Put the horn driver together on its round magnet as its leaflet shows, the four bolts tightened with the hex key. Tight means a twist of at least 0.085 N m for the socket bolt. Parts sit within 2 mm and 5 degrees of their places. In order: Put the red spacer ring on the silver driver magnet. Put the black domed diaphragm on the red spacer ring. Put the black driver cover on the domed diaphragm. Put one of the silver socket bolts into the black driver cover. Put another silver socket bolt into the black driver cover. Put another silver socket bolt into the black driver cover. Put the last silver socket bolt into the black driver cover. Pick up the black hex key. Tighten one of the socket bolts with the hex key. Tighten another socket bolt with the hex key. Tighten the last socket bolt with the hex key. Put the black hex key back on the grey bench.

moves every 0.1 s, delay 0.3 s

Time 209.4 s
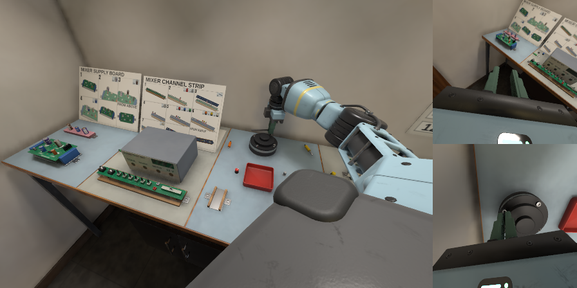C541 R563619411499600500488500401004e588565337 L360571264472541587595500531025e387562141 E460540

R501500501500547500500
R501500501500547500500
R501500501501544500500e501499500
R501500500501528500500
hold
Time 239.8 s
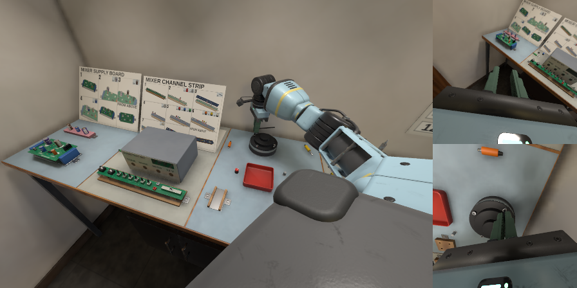C541 R546617411501600500489500599004e577570340 L360572264472541587595500531025e387562141 E460540

R500500501499446500500
R499500500500446500500
R498500500500447500500
R499500500499446500500
R499500500499446500500
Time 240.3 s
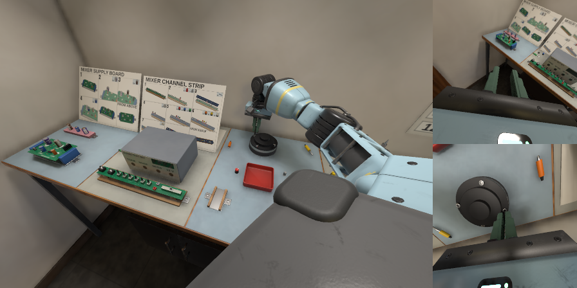C541 R545617412500600500406500533004e577568341 L360571264472541587595500531025e387562141 E460540

R499500500500447500500
R499500499500447500500
R499500499499446500500e501495500
R499500499499446500500
R500500499499447500500
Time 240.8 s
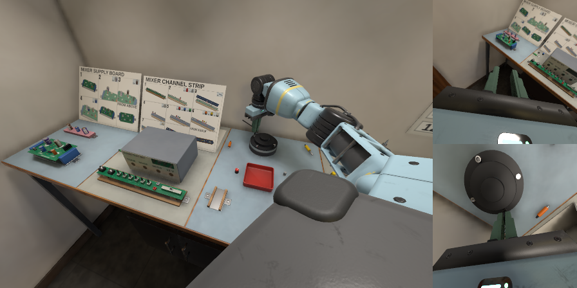C541 R545617411499600501422500437004e578567341 L360571264472541587595500531025e387562141 E460540

R500501499500447500500
R500500499500446500500
R501500499499446500500
R500500499499447500500
R500500499499447500500
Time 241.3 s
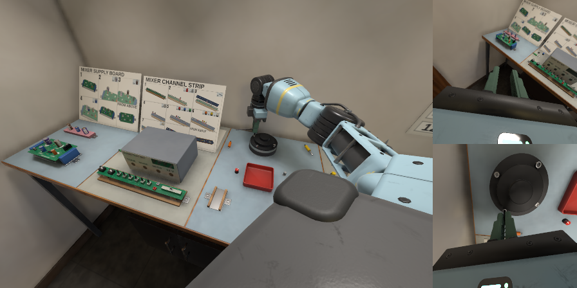C541 R544617411499600500503500400004e578566341 L360571264472541587595500531025e387562141 E460540

R501500499500446500500e504496500
R501500499500449501500
R501502500499469501500
R500504500499489500500
hold
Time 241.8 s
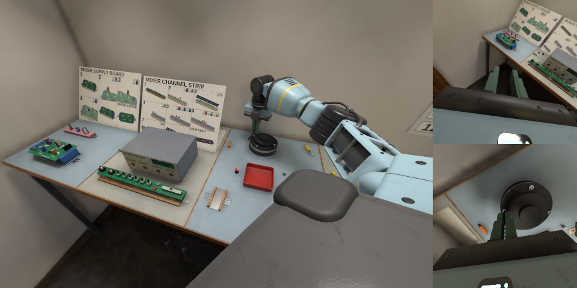C541 R545617410500600500587500450004e579565341 L360571264472541587595500531025e387562141 E460540

R500501500
hold
hold
R500500500501523500500
R499500500501545500500
R499500501500553500500
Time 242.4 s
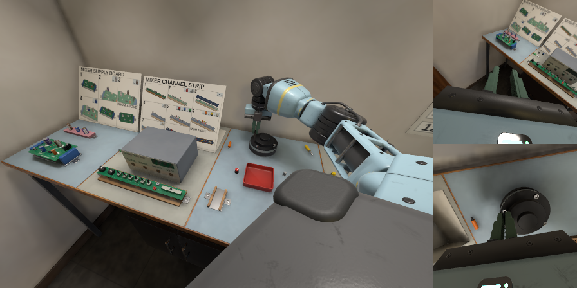C541 R545618410500600499597500476004e579565341 L360571264472541587595500531025e387562141 E460540

R499500501500554500500
R499500501501553500500e500499500
R500500501501554500500
R500500501500554500500
R500500501500554500500
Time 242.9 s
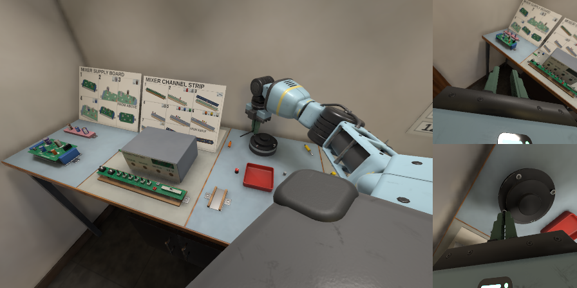C541 R545618411499600500547500412004e578566341 L360571264472541587595500531025e387562141 E460540

R501500501501554499500
R501500501501554500500
R501500501500554500500e499500500
R501500501500553500500
R501500501501554500500
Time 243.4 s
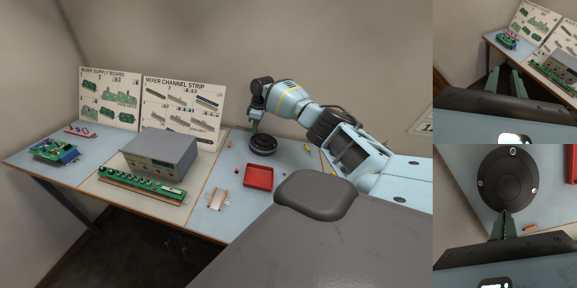C541 R544618411500600500458500409004e578567341 L359572264472541587595500531025e387562141 E460540

R502500500501553500500
R502500500500554500500
R502500500500554499500e499499500
R502500500501554499500
R501500499501554500500
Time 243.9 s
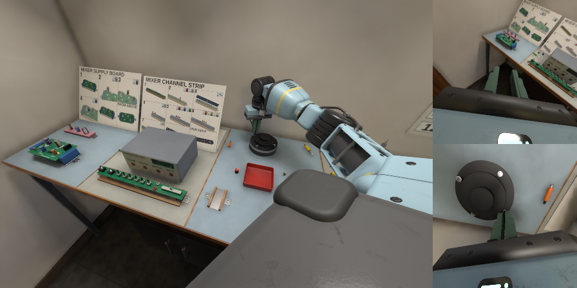C541 R545618412499600501400499498004e578568341 L360571264472541587595500531025e387562141 E460540

R501500499501554500500
R501500499500553500500
R501500499500553500500
R501500499501554499500
R501500499501554499500e501501499
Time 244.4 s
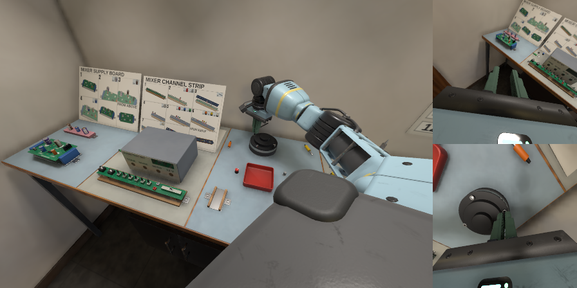C541 R546618411500600500446500584004e578569340 L360571264472541587595500531025e387562141 E460540

R500500499501554500500
R500500499501555500500
R500500499501550499500
R500500499500530499500
R500500500500510500500
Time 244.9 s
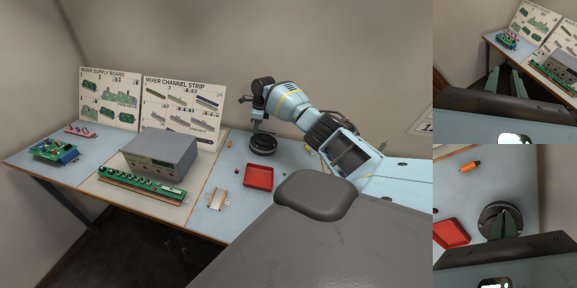C541 R546618411500600500535500594004e577571340 L360571264472541587595500531025e387562141 E460540

R501500500500502500500
hold
hold
R501497500
R501494500500496500500
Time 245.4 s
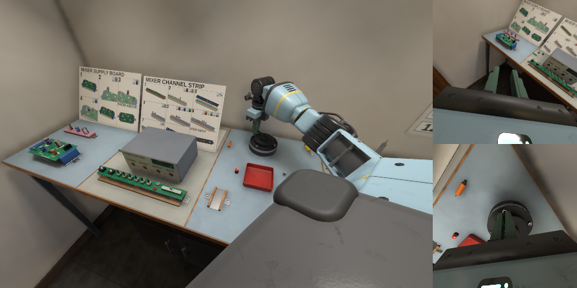C541 R545619410500600500574500567004e576572340 L360571264472541587595500531025e387562141 E460540

R501495500500477500500
R500498500500457500500
R499500501499448500500e502494501
R500500502499447500500
R500500502499447500500
R500500501499446500500
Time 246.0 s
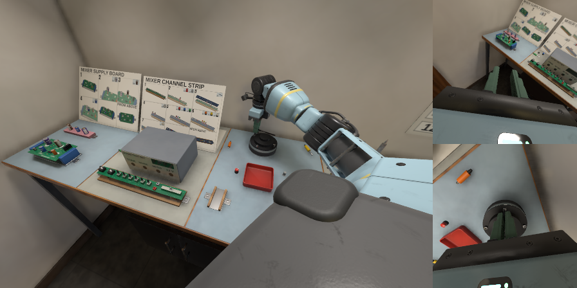C541 R546617410501600500556500583004e577571340 L359571264472541587595500531025e387562141 E460540

R499500501499446500500
R499500501499446501500
R499500501499446501500
R499501501500447500500e502495500
R499500500500447500500
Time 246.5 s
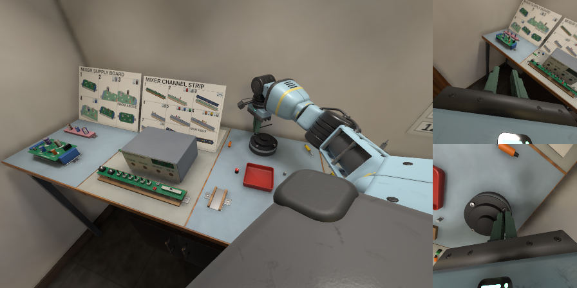C541 R546617411501600500451500587004e577569340 L360571264472541587595500531025e387562141 E460540

R499499500499446500500
R499501500499446500500
R498501500499446500500
R499500499500446500500
R499500499500446500500
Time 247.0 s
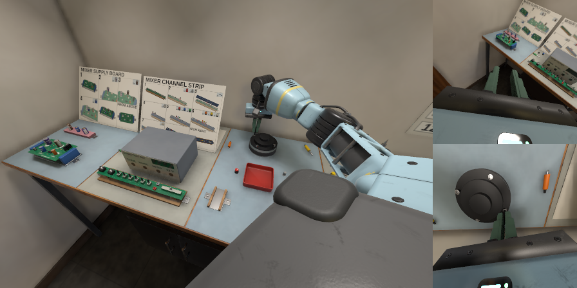C541 R545617412500600501400500504004e578567341 L359572264472541587595500531025e387562141 E460540

R500500499499446500500
R499500499499447500500
R499500499499446500500e501495501
R500500499500446500500
R501499499500446500500
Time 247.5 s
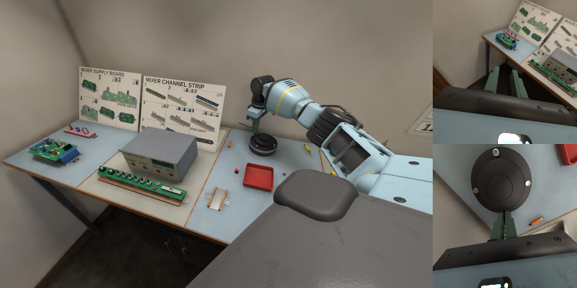C541 R545617411499600500436500423004e578567341 L359571264472541587595500531025e387562141 E460540

R500500499499447500500
R500500499499447500500
R500500499499446500500
R501500499499446500500
R501501500500450501500
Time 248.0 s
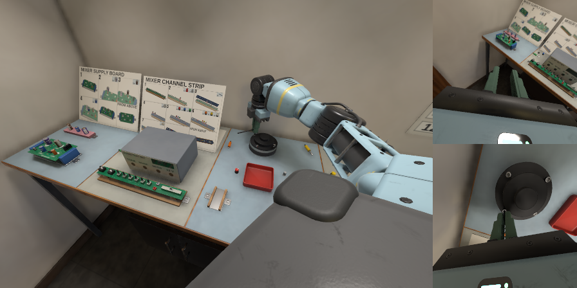C541 R545617411500600500533500405004e578565341 L360571264472541587595500531025e387562141 E460540

R501502500500469501500
R500503500500489500500
R500503500
hold
hold
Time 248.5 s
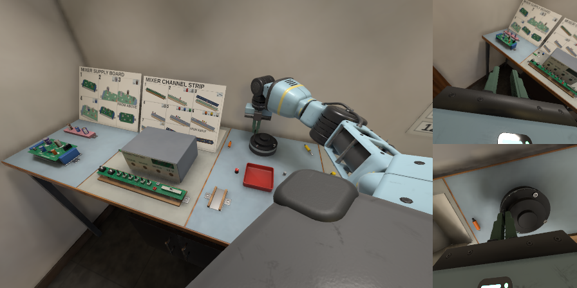C541 R545618410500600500597500474004e579565341 L360571264472541587595500531025e387562141 E460540

R500500500500523500500e500497501
R499500500500545500500
R499500501500553500500
R499500501501553500500
R500500501501553499500
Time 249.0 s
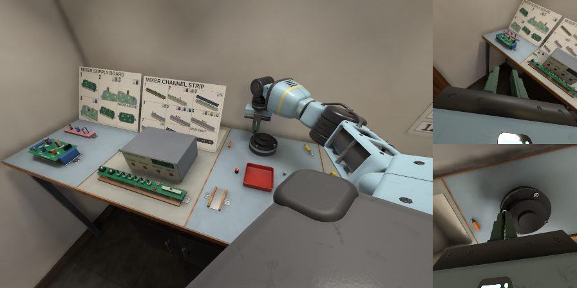C541 R545618410500600500596500471004e579565341 L360571264472541587595500531025e387562141 E460540

R500500501500554500500
R500500501500554500500
R500500501501554500500e500499500
R501500501501553499500
R501500501500553500500
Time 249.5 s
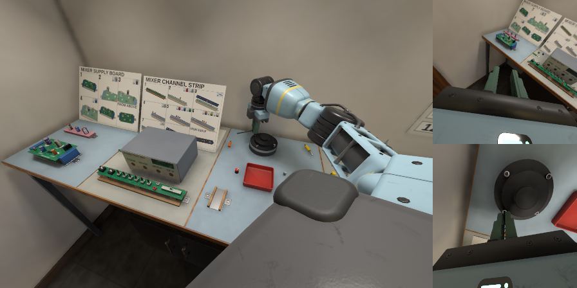C541 R544618411499600500518500402004e578566341 L360571264472541587595500531025e387562141 E460540

R501500501500554500500
R501500501501554500500
R501500500501554499500
R502500500501553500500e502500501
R502500500500553500500
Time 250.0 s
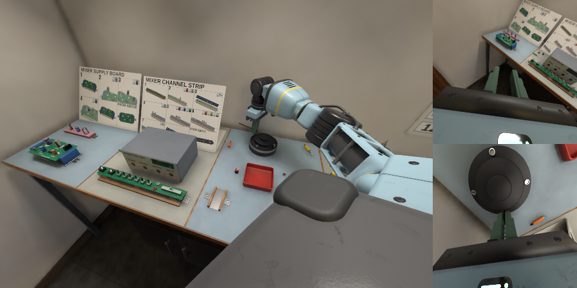C541 R545619411499600500433499426004e577567341 L359572264472541587595500531025e387562141 E460540

R502500500500553500500
R502500499501554499500
R501500499501554499500
R501500499501554500500
R501500499501554500500e501500500
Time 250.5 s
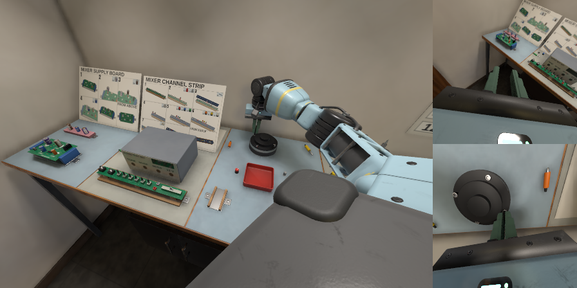C541 R545619412500600500404500528004e577568341 L360571264472541587595500531025e387562141 E460540

R501500499500554500500
R501500499500554500500
R501500499501553499500
R500500499501553499500
R500500499501554500500
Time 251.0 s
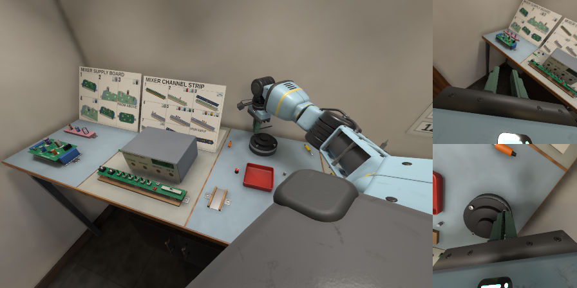C541 R546619411500600501465500594004e577569340 L360571264472541587595500531025e387562141 E460540

R500500499501550500500e501501499
R500500499500531500500
R500500500500511500500
hold
hold
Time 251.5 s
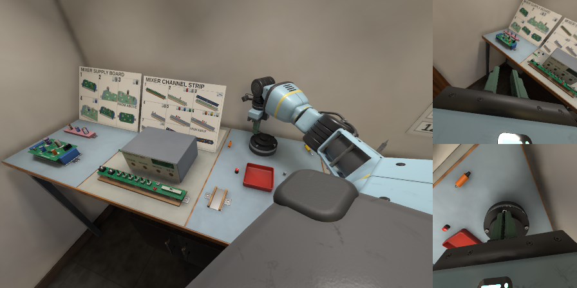C541 R546619410500600500567500574004e577571340 L360571264472541587595500531025e387562141 E460540

R501497500
R501494500500496499500
R501495500500477500500
R500498501500457500500
R500500501499449500500
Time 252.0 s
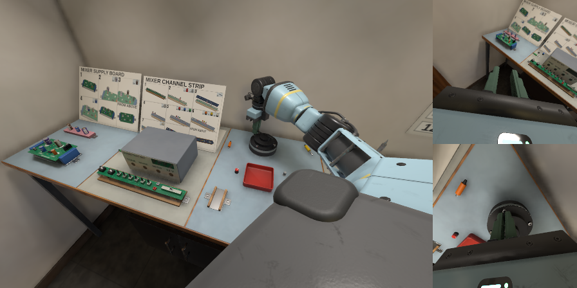C541 R546618410500600499574500568004e577571340 L360572264472541587595500531025e387562141 E460540

R500500501499447500500
R500500501499447500500
R500500501499447500500
R499500501499446501500e502495501
R499500501499446501500
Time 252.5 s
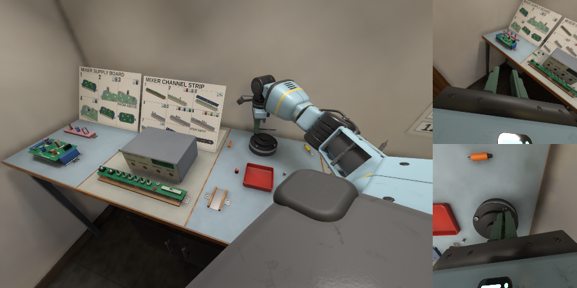C541 R546617411501600500499500600004e577570340 L360572264472541587595500531025e387562141 E460540

R499500501499446500500
R499500501500447500500
R499500501500446500500
R499500500499446500500
R499500500499447500500
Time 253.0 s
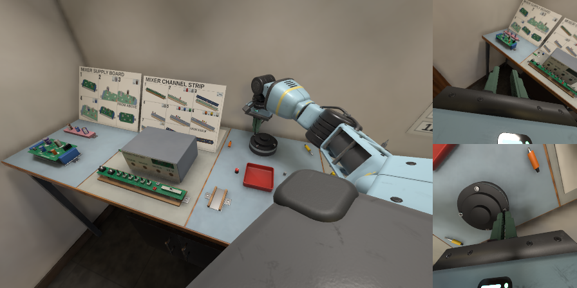C541 R546617411500600500420500560004e578568341 L360571264472541587595500531025e387562141 E460540

R499501500499446500500e501495500
R499501500499446500500
R499500499500447500500
R499500498500446500500
R499500499499446500500
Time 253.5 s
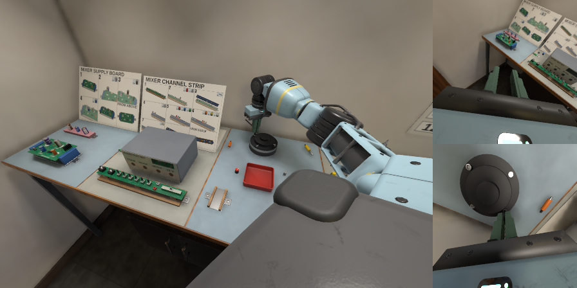C541 R545617411500600500411500454004e578567341 L360571264472541587595500531025e387562141 E460540

R499500499499447500500
R499500499499446500500
R501500499499446500500
R501500499499446500500e502496500
R501500499500447500500
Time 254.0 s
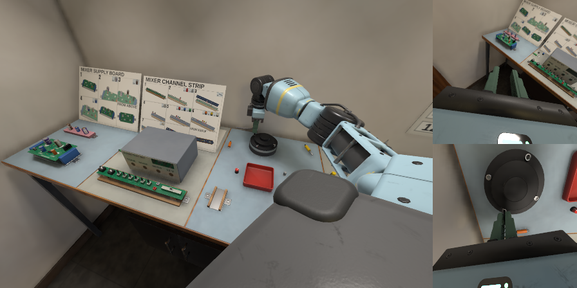C541 R544617411500600500482500402004e578566341 L360571264472541587595500531025e387562141 E460540

R500500499500446501500
R500500499499447501500
R501500499499450500500
R501502500500469500500
R501504500500489500500
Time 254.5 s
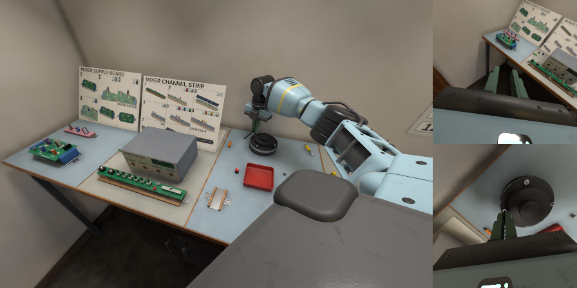C541 R545617410500600500581500442004e579565341 L360571264472541587595500531025e387562141 E460540

R500503500
hold
hold
hold
R500500500500522500500
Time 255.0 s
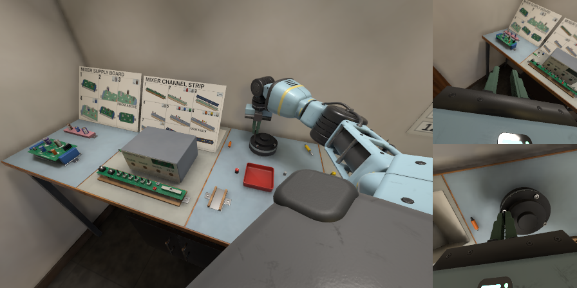C541 R545618410500600499597500476004e579565341 L360571264472541587595500531025e387562141 E460540

R499500500500545500500e499499500
R499500501501553500500
R499500501501553499500
R500500501500553499500
R500500501500553500500
R500500501501553500500
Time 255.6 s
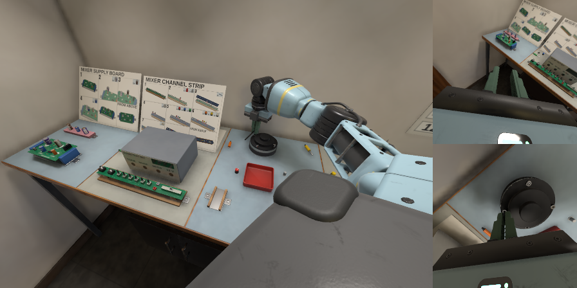C541 R545619410499600500571500430004e579565341 L360571264472541587595500531025e387562141 E460540

R500500501501553500500e501499500
R501500501501553500500
R501500501500553500500
R501500501500553500500
R501500501501553499500
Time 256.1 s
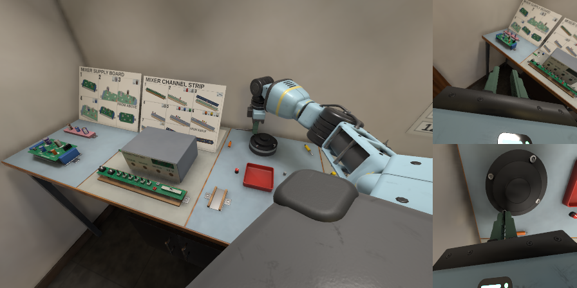C541 R544618411499600500479500402004e578566341 L360571264472541587595500531025e387562141 E460540

R501500500501553499500
R502500500501554500500
R502500500501554500500e501500499
R502500500500553500500
R502500499500552500500
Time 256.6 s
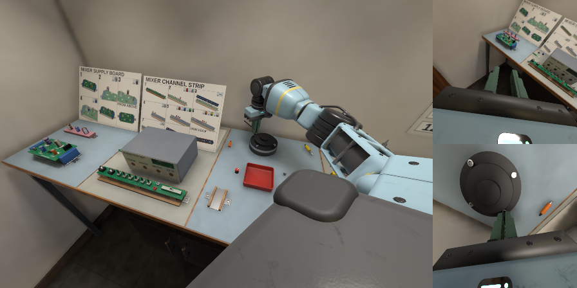C541 R545618411500600500410500456004e578567341 L360571264472541587595500531025e387562141 E460540

R501500499501553499500
R501500499501553499500
R501500499501553500500e501501500
R501500499501553500500
R501500499500553500500
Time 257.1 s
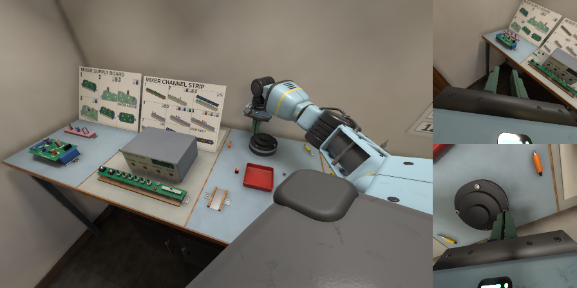C541 R545619411500600501421500561004e577569340 L360572264472541587595500531025e387562141 E460540

R501500499500553500500
R500500499501550500500
R500500499501531499500
R500500500500512500500
hold
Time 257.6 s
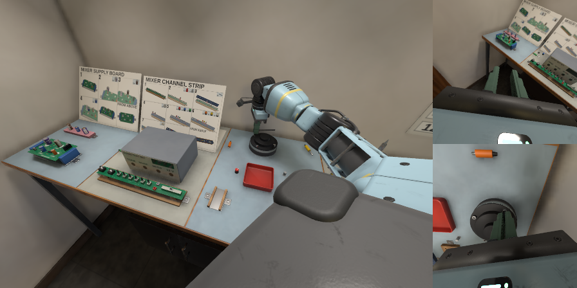C541 R546619411500600500509500600004e577570340 L360571264472541587595500531025e387562141 E460540

hold
hold
R500500499501520499500e503498500
R500500499501536499500
R500500499501527500500
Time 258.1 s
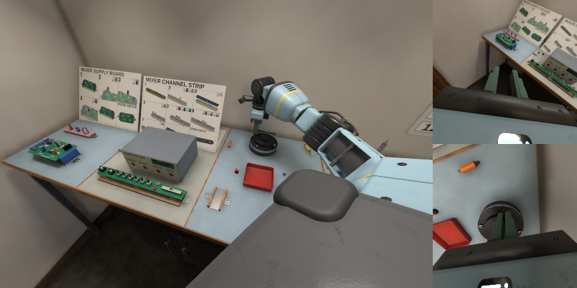C541 R546619411500600499536500593004e577571340 L360571264472541587595500531025e387562141 E460540

hold
hold
hold
R501500500500493500500
R501500500499486500500
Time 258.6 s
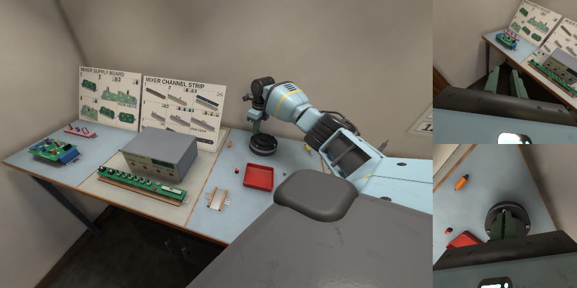C541 R546619410501600500565500576004e577571340 L360571264472541587595500531025e387562141 E460540

R501500500500490500500
hold
R500500500500499500500
hold
hold
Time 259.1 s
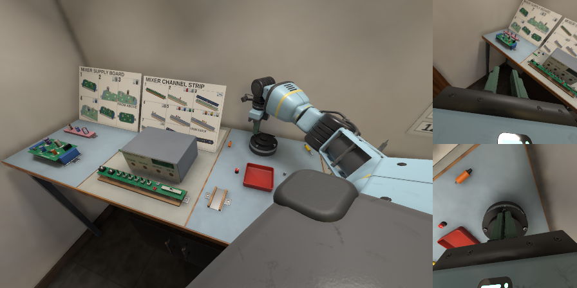C541 R546619410500600500555500583004e578571340 L360571264472541587595500531025e387562141 E460540

R500498500
R500494500
R500488500
R500483500
R503481497
R506483494
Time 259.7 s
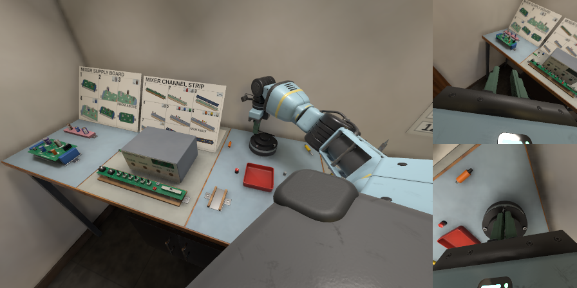C541 R546618410500600500554500584004e578570340 L360571264472541587595500531025e387562141 E460540

R514489486
R523496477
R528499472
R529499470e546487478
R526501473e541481479
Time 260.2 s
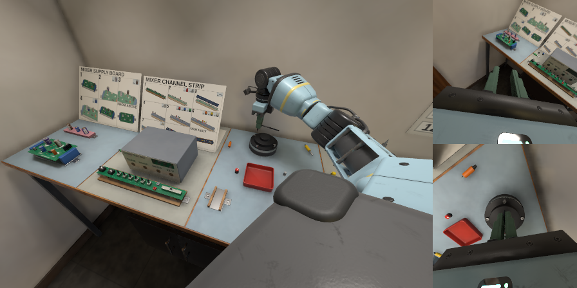C541 R549609407501600500554499584004e583568339 L360571264472541587595500531025e387562141 E460540

R521503478
R512508487
R505511496
R501509500
hold
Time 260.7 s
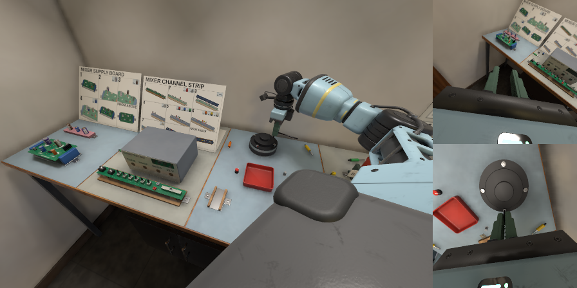C541 R563610393500600500555500584004e605561328 L360571264472541587595500531025e387562141 E460540

hold
hold
R500500500500477499500
R500500501500454499500
R500501501499446500500
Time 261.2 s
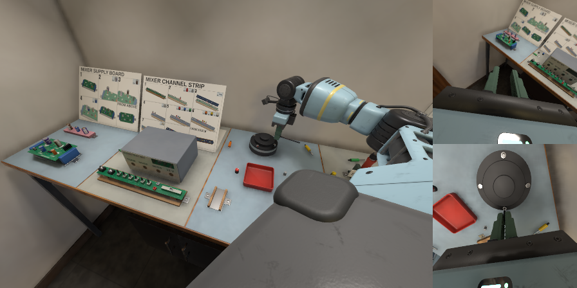C541 R565613392500600500555500584004e607560327 L360571264472541587595500531025e387562141 E460540

R500501501499446500500
R500500501499446500500
R500500501499446500500
R500500501499446500500
R499501501499445500500
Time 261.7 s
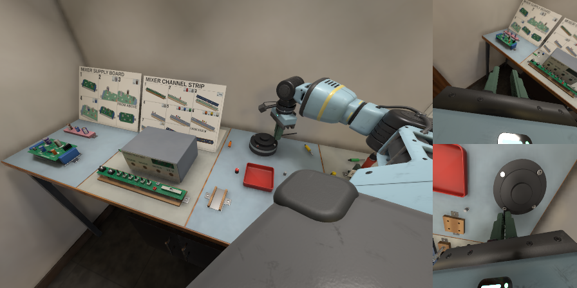C541 R565613392501600501472500596004e607561327 L360571264472541587595500531025e387562141 E460540

R499501501499445500500
R499500500499445500500
R499500500500446500500
R498500500500446500500e500495501
R499501500499446499500
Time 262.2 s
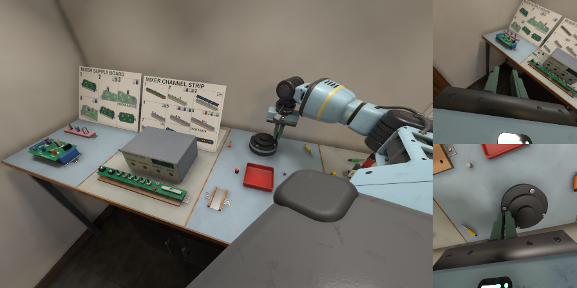C541 R564614392500600500403500525004e607561327 L360571264472541587595500531025e387562141 E460540

R499500500499450499500
R499501499500468500500
hold
R501499500500498500500
hold
